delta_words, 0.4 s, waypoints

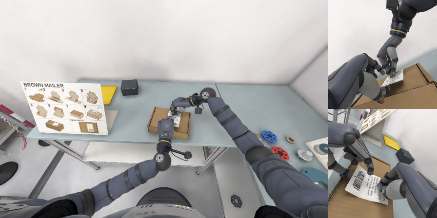R 63 529 415, -21 98 -3, -91 -18 37, 0, tips 14 48 122, 19 53 126, 4 47 122, -12 50 121, -27 53 109. L 43 512 353, 18 61 77, 1 78 -62, 19, tips 15 -20 124, 16 -66 125, 6 -43 71, -10 -41 63, -21 -40 57. Base. Head 1 49. Camera 1467, 0 76 66, 100 0 0

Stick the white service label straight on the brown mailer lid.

R right 3 down 10 near 1 tipnear 1t500493500i503499500m499503503r500500501l500500500 L left 5 up 2 near 29 tipaway 0 close 1t501498500i500501500m500500502r500500503l500500501 B500500500
